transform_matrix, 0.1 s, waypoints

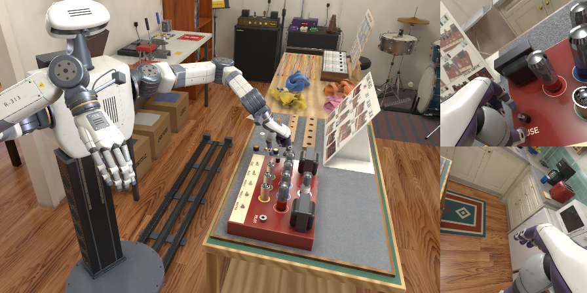R 524 -167 336, 0 0 -100, 100 0 0, 96, tips 15 -12 123, 21 106 124, 4 106 125, -13 107 122, -28 104 102. L 509 481 98, 1 -1 -100, -75 -66 -1, 19, tips 15 -23 124, 15 -71 125, 6 -44 74, -9 -41 65, -21 -39 60. Base. Camera 1146 -461 788, -61 61 -51, 70 71 2
right matrix: 0.000 1.000 -0.001 0.524 1.000 0.000 0.000 -0.167 0.000 -0.001 -1.000 0.336; gripper: 0.096; thumb: 0.015 -0.012 0.123; index: 0.021 0.106 0.124; middle: 0.004 0.106 0.125; ring: -0.013 0.107 0.122; little: -0.028 0.104 0.102
left matrix: 0.663 -0.749 0.013 0.509 -0.749 -0.663 -0.006 0.481 0.013 -0.006 -1.000 0.098; gripper: 0.019; thumb: 0.015 -0.023 0.124; index: 0.015 -0.071 0.125; middle: 0.006 -0.044 0.074; ring: -0.009 -0.041 0.065; little: -0.021 -0.039 0.060
base: 0.000 0.000 0.000

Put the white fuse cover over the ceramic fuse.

right matrix: 0.000 1.000 0.000 0.523 1.000 0.000 0.000 -0.167 0.000 0.000 -1.000 0.336
left matrix: 0.744 -0.668 0.014 0.459 -0.668 -0.744 -0.003 0.516 0.013 -0.007 -1.000 0.108; middle: 0.006 -0.044 0.073; ring: -0.009 -0.041 0.066
base: 0.000 0.001 0.000
